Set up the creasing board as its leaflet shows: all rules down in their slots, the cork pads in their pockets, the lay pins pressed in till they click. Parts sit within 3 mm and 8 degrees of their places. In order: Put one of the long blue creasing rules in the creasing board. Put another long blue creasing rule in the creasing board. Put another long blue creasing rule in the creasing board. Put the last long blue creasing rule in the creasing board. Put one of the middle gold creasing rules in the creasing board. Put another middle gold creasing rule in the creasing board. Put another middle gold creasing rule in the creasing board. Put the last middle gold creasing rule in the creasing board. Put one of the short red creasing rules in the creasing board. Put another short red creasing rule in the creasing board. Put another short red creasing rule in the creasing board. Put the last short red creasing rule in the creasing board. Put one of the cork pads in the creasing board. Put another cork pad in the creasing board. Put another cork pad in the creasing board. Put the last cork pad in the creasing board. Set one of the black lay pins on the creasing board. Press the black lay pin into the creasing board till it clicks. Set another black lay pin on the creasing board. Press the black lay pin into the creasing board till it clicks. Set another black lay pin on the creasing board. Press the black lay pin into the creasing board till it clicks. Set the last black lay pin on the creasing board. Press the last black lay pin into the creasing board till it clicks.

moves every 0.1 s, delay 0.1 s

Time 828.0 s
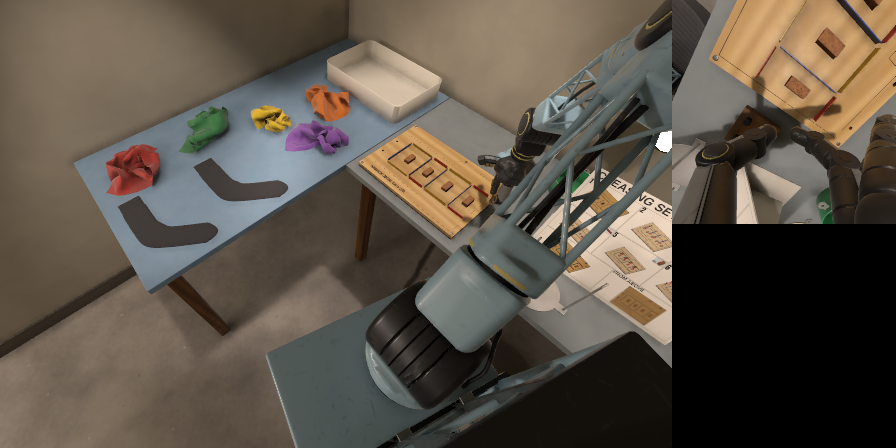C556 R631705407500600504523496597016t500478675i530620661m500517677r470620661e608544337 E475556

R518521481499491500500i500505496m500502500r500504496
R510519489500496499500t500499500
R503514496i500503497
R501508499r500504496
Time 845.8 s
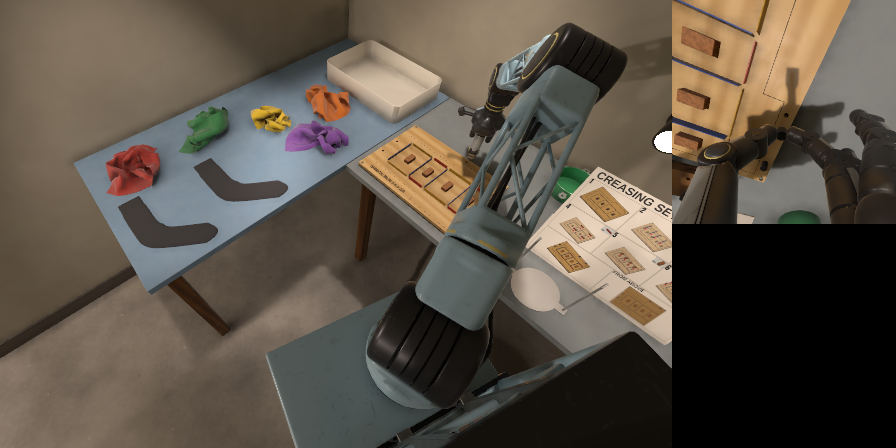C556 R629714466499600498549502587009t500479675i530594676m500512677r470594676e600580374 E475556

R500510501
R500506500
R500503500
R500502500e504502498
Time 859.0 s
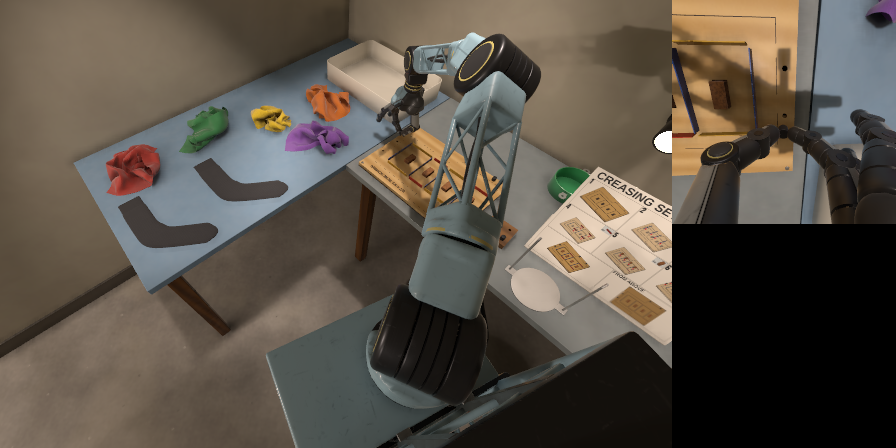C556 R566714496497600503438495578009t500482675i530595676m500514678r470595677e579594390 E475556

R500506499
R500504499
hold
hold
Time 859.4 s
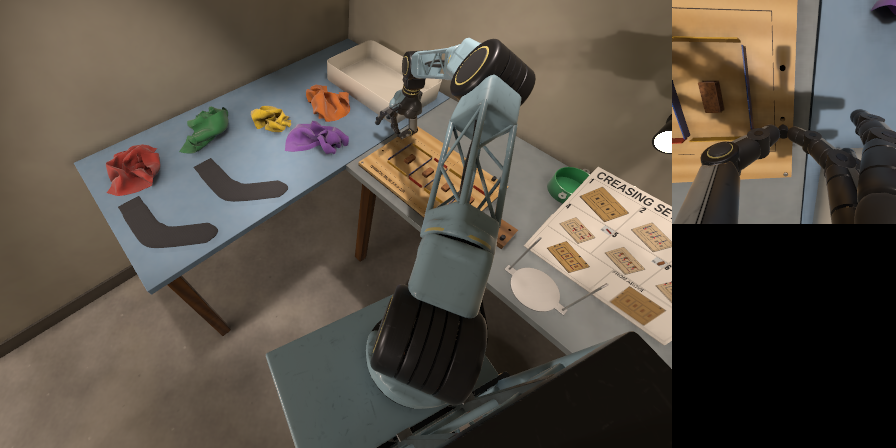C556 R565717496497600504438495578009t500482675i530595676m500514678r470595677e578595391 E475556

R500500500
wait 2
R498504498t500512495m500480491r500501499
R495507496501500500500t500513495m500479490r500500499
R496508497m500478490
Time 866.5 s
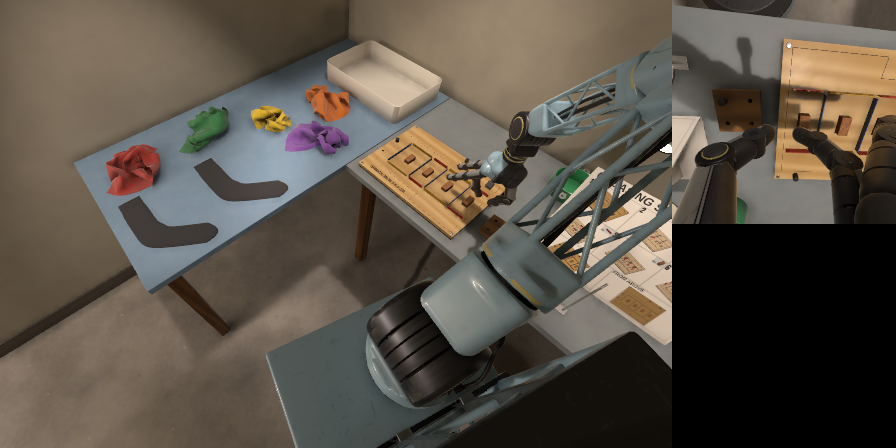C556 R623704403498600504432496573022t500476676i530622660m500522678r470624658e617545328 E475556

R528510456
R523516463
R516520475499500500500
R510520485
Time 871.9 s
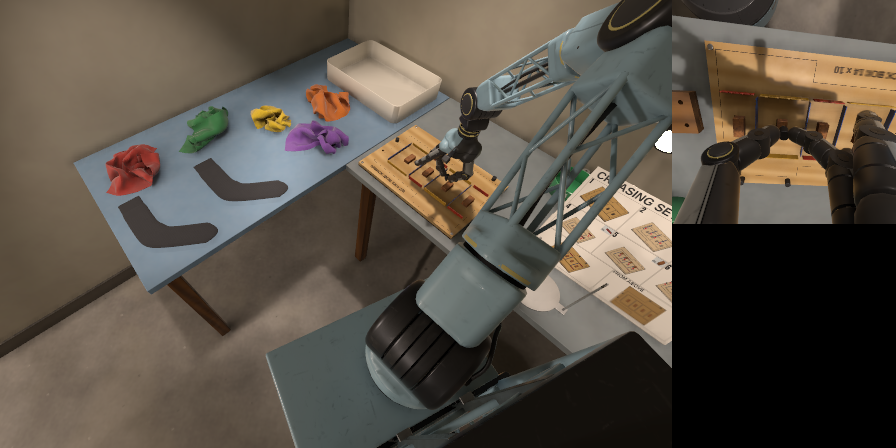C556 R594704431498600502431497572009t500483675i530603674m500515677r470595677e604551351 E475556

R462500544e479516530
R461499544e478517530
R462499544e477518529
R462499545e476519529
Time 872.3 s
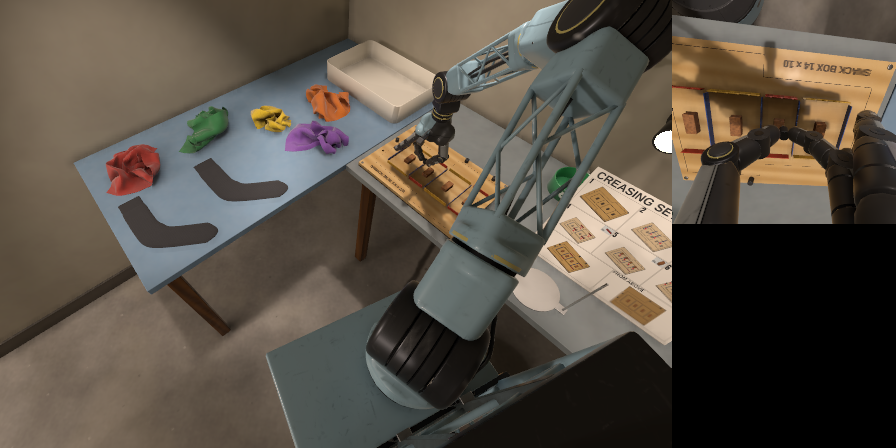C556 R578704450498600502431497572009t500483675i530603674m500515677r470595677e595558363 E475556

R462501545e476522529
R462503545e475524529
R463506544501500499500e474527529
R466514539
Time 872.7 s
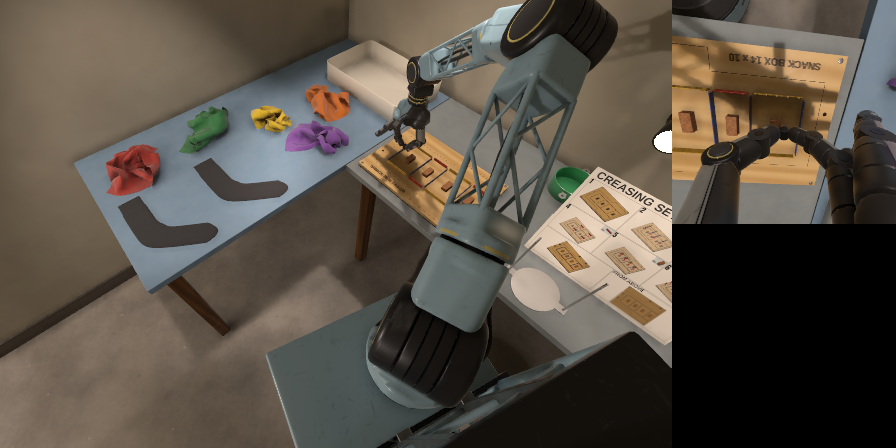C556 R563704468498600502431497572009t500483675i530603674m500515677r470595677e585567376 E475556

R471522533
R481526522
R490523513
R497516505
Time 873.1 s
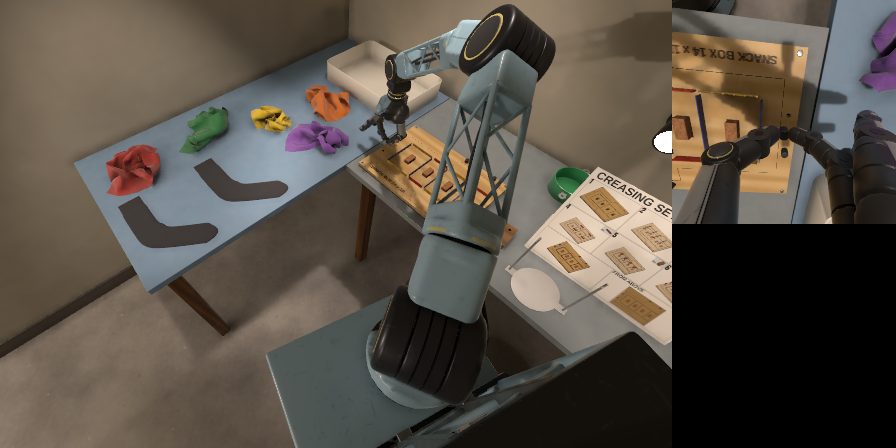C556 R551712482499600501431498572009t500483675i530603674m500515677r470595677e576580386 E475556

R499510501
R500506499
R500504499
hold
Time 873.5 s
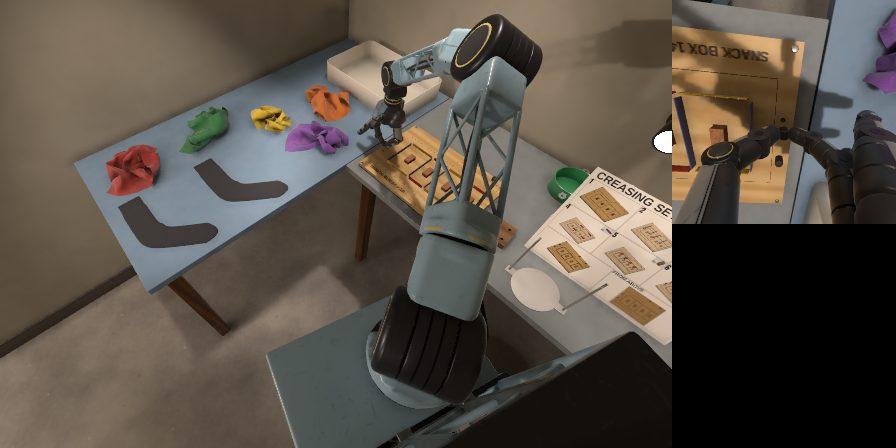C556 R550717483499600502431497572009t500483675i530603674m500515677r470595677e574584388 E475556

R500501500
hold
hold
R498503497501500501500t500512495i500506496m500482492r500501499
R496506495502500502500t500513495m500481492r500500499
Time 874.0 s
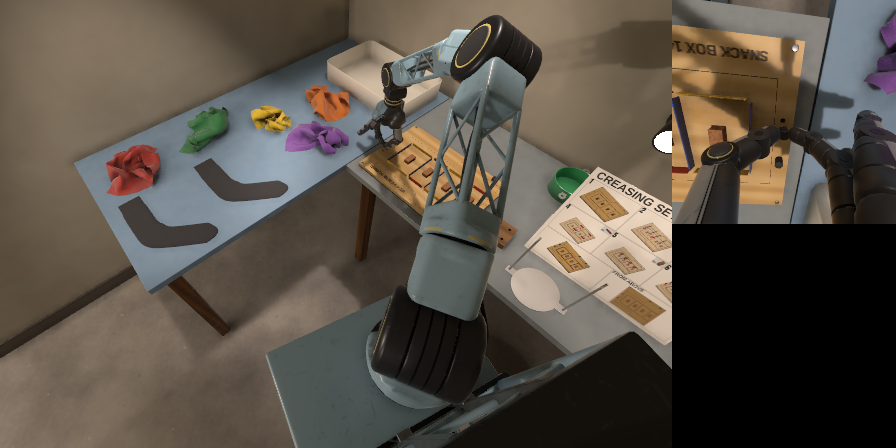C556 R550718483499600503431497572009t500483675i530603674m500515677r470595677e574584388 E475556

R497507496m500480491
R499506499i500504497
R501505501
R501504501
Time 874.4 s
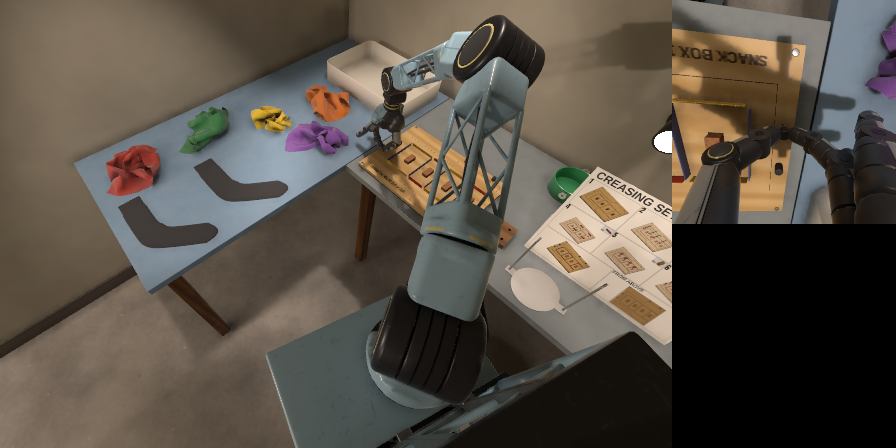C556 R549721482497600504431495572008t500483675i530604673m500515677r470594676e575584388 E475556

R501503501
R500504501
R500506501
R500507500
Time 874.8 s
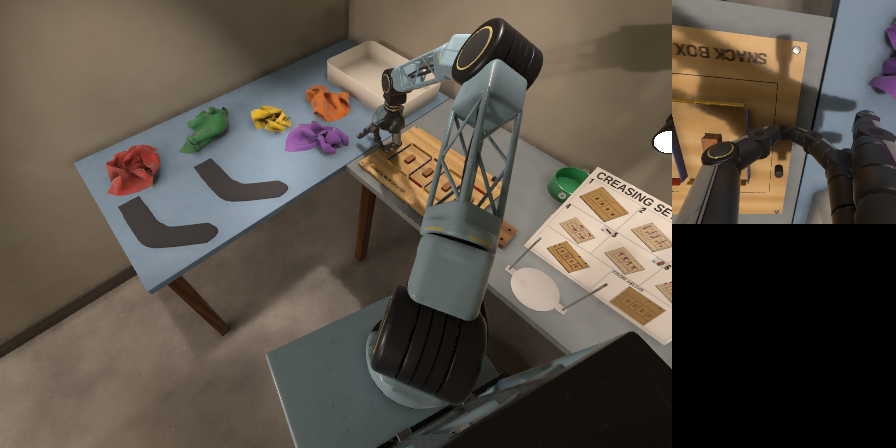C556 R549722483497600504431495572008t500483675i530601674m500515677r470594676e576585388 E475556

R500506500
hold
hold
R500507500t500519492i500507496m500472486r500501500
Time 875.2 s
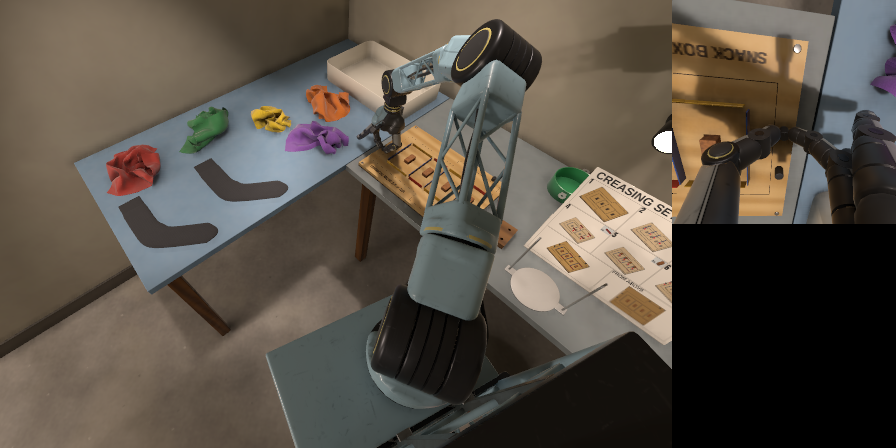C556 R549723483497600504431495572008t500483675i530601674m500515677r470594676e575586389 E475556

R500509500t500521490m500468483
R499511500
R499512500r500499501
Rt500521491
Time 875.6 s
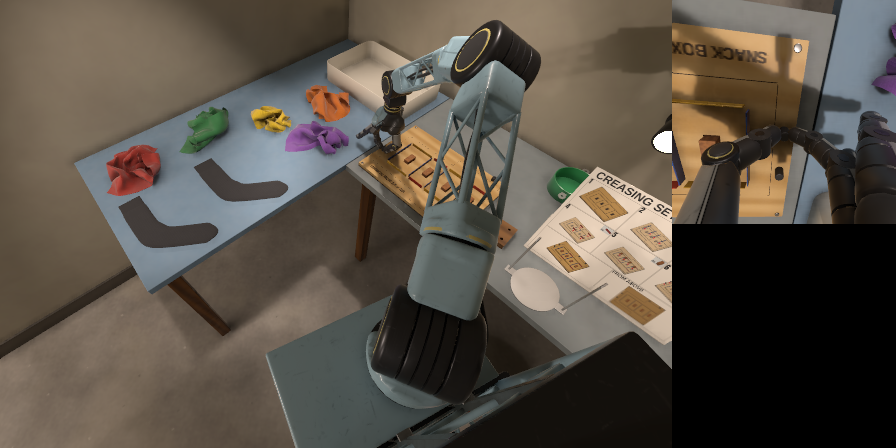C556 R549723483497600504431495572007t500484674i530606671m500515676r470596676e575586389 E475556

R499511500t500516494i500501499m500475489r500499500
R499508500t500505498i500501500m500491497r500500499
R499505500t500499500i500500501m500499500r500501499
R499504500m500499500
R499503500t500499500m500500499r500501500
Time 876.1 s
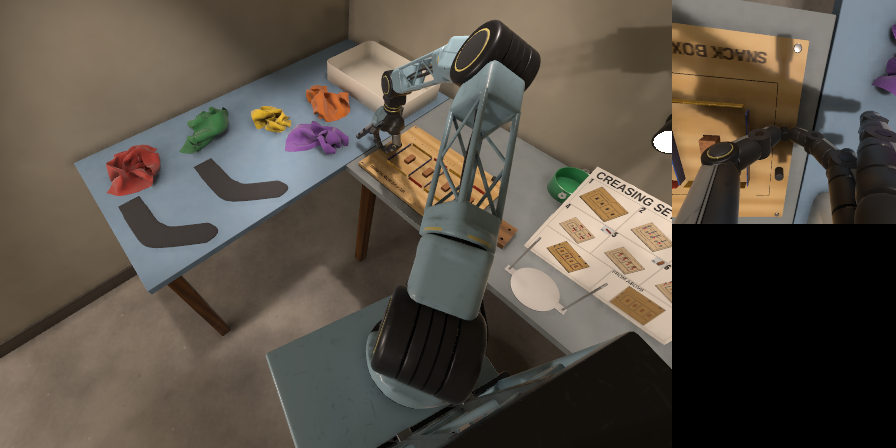C556 R549723483497600504431495572009t500484674i530606672m500516677r470595676e575586389 E475556

R499497500t500498500m500500499e504499498
R499489500t500496501m500501500
R498483502m500501500
R496481504
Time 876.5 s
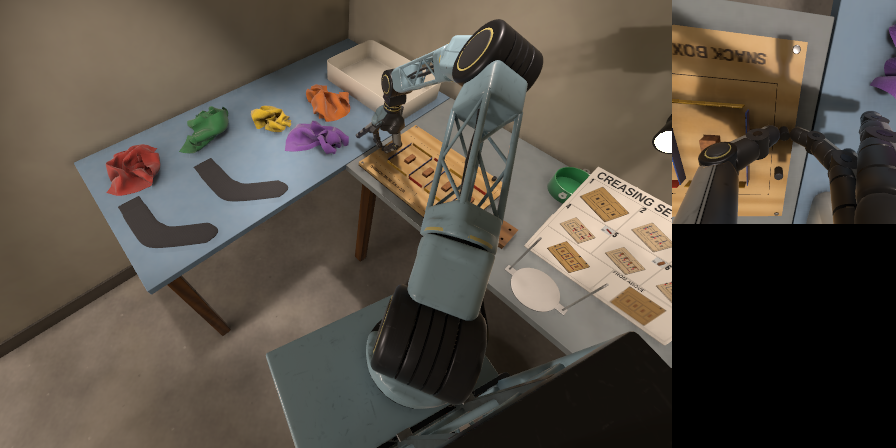C556 R549722482497600504431495572013t500482674i530606672m500518677r470596676e576585388 E475556

R492489508t500497500i500508495m500502500r500512494
R489497511t500497501i500509493m500502501r500520489
R491503509t500497501i500508494m500502501r500520488
R495506504i500511491m500502501r500516489
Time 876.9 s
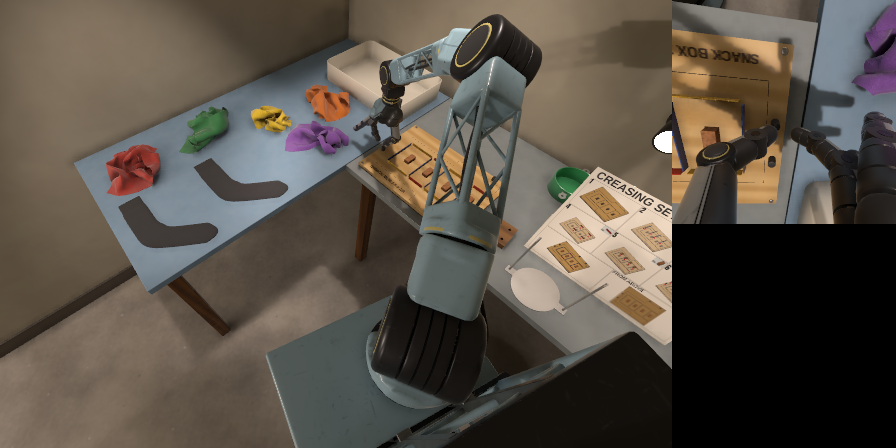C556 R546717485497600504431495572017t500479675i530611669m500520677r470605671e574584389 E475556

R500507501t500498501i500512490r500511491
R500508500i500510492
R500510500i500506495
R500512500t500497501i500504497r500504496
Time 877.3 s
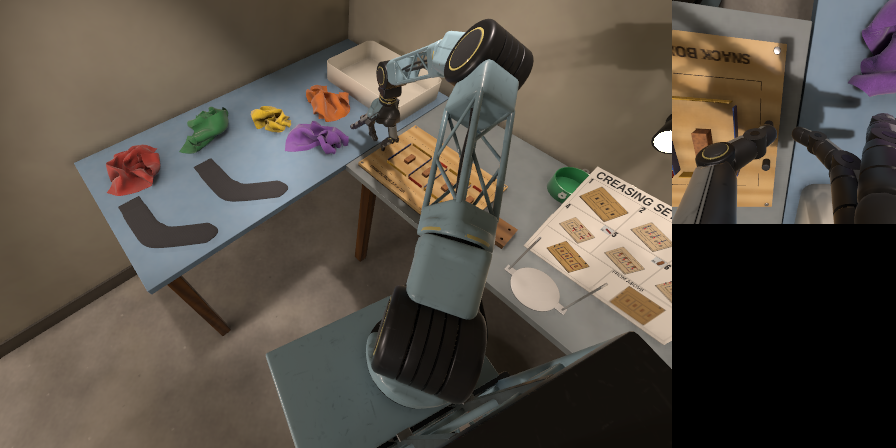C556 R545718487497600504431495572019t500478675i530617664m500521678r470621660e572586390 E475556

Ri500505496
Rt500496502
Ri500505496
Rt500495502
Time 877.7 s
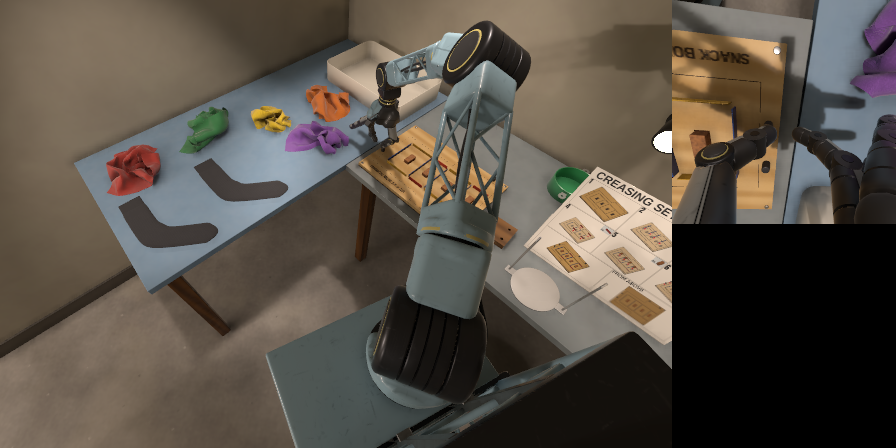C556 R545719487497600504431496572020t500478674i530621660m500521678r470621660e572587391 E475556

Rt500495503
hold
Rt500495503
hold
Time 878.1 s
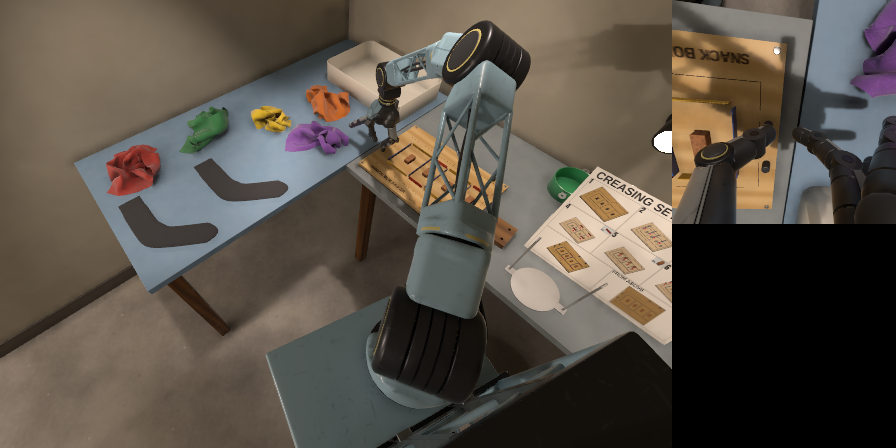C556 R545719487498600504431496572021t500477675i530624658m500521678r470621660e572587391 E475556

R500506500
R501502500
R501496500t500495502
R501490500
R502482499t500495500m500504500
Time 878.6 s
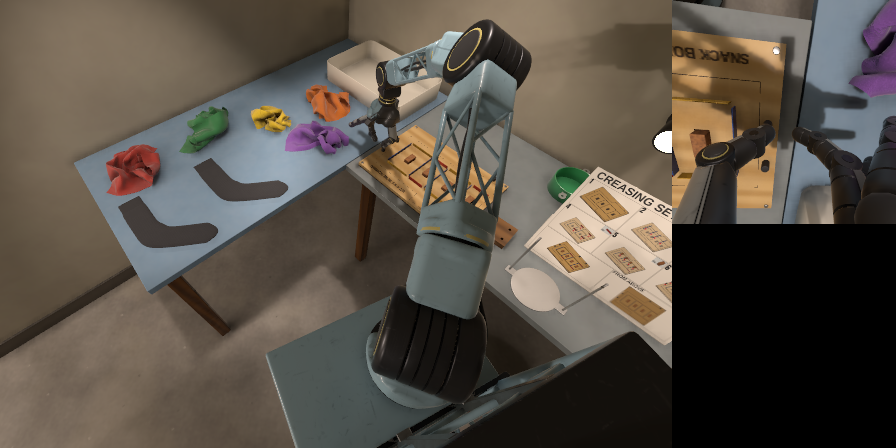C556 R545718487497600504431495572023t500475677i530624657m500521678r470621660e572586390 E475556

R503476498t500495499m500508500
R506468498t500493498m500511500e507482491
R509460498499500500500t500491499m500512500e507480489
R512453497498501499500t500489499m500512500e505477488
